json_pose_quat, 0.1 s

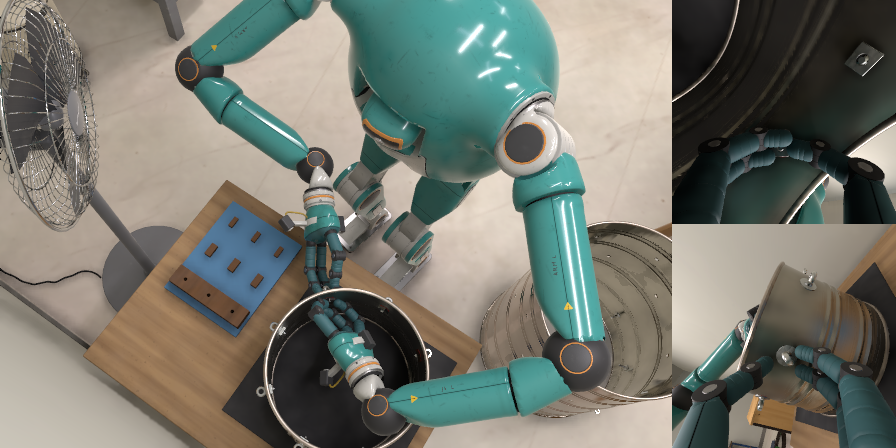R 412 140 139, 58 81 -5, 32 -29 -90, 23, tips 0 -20 145, 12 20 147, -12 19 146. L 436 158 134, -29 -88 -37, 46 -47 75, 3, tips 0 11 129, 12 -1 127, -12 -16 131. Base. Camera 644 344 1253, -27 -24 -93, -74 68 4
{"right": {"position": [0.412, 0.140, 0.139], "rotation": [0.593, -0.723, 0.067, -0.348], "gripper": 0.023, "thumb": [0.000, -0.020, 0.145], "index": [0.012, 0.020, 0.147], "middle": [-0.012, 0.019, 0.146]}, "left": {"position": [0.436, 0.158, 0.134], "rotation": [0.499, 0.819, 0.128, -0.253], "gripper": 0.003, "thumb": [0.000, 0.011, 0.129], "index": [0.012, -0.001, 0.127], "middle": [-0.012, -0.016, 0.131]}, "base": [0.000, 0.000, 0.000]}

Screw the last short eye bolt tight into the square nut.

{"right": {"position": [0.413, 0.139, 0.135], "rotation": [0.523, -0.697, -0.112, -0.478], "gripper": 0.022, "index": [0.012, 0.019, 0.147], "middle": [-0.012, 0.020, 0.146]}, "left": {"position": [0.435, 0.158, 0.134], "gripper": 0.000, "thumb": [0.000, 0.004, 0.124], "index": [0.012, -0.002, 0.128], "middle": [-0.012, -0.008, 0.127]}}
